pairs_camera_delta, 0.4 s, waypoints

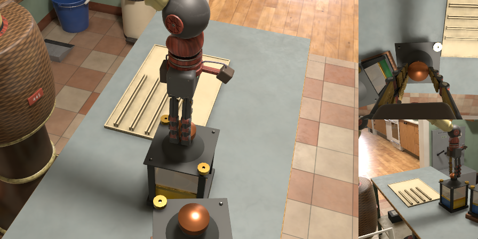R 10 14 869, -1 70 71, 24 -69 68, 54. Base. Camera 881, 2 -69 -72

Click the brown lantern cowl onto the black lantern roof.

position x=-3 y=+10 z=+14 rotation rx=+0.5 ry=-0.6 rz=+0.5 grip=-9 | base forward=+0 left=+0 turn_left=+0.0
